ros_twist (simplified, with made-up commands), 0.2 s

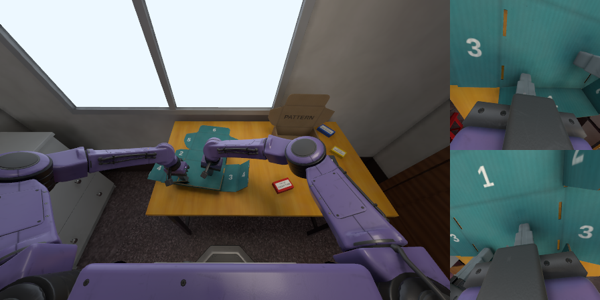R 511 75 775, 3 14 -99, -16 -98 -14, 0. L 471 198 780, -3 -21 -98, -15 -97 21, 0. Base. Head 0 52. Camera 122 0 1458, 62 0 -79, 0 -100 0

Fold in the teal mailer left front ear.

right_twist: {linear: {x: 0.000, y: 0.000, z: 0.000}, angular: {x: 0.00, y: 0.00, z: 0.00}}
right_gripper: {position: 0.000}
left_twist: {linear: {x: 0.000, y: 0.000, z: 0.000}, angular: {x: 0.00, y: 0.00, z: 0.00}}
left_gripper: {position: 0.000}
cmd_vel: {linear: {x: 0.000, y: 0.000}, angular: {z: 0.00}}
head: {pan: 0.00, tilt: 0.00}
